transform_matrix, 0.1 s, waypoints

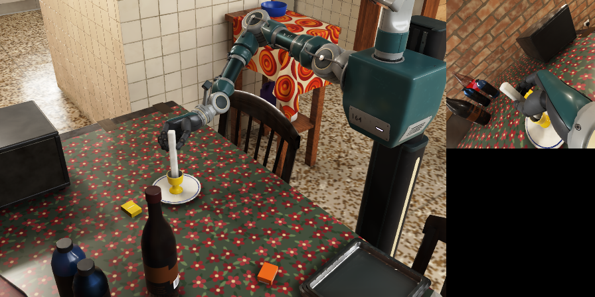R 516 -327 162, 62 74 -27, 76 -65 -1, 14, tips 15 32 124, 24 62 125, 6 62 125, -10 43 56, -22 42 51. Camera 1032 652 856, -49 -69 -54, -82 58 0
matrix: 0.184 0.764 0.618 0.516 0.204 -0.645 0.736 -0.327 0.961 -0.009 -0.275 0.162; gripper: 0.014; thumb: 0.015 0.032 0.124; index: 0.024 0.062 0.125; middle: 0.006 0.062 0.125; ring: -0.010 0.043 0.056; little: -0.022 0.042 0.051

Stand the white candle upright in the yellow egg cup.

matrix: 0.184 0.764 0.619 0.517 0.204 -0.645 0.736 -0.327 0.962 -0.009 -0.275 0.152; gripper: 0.000; thumb: 0.018 0.059 0.113; index: 0.022 0.048 0.120; middle: 0.006 0.049 0.119; little: -0.021 0.041 0.051
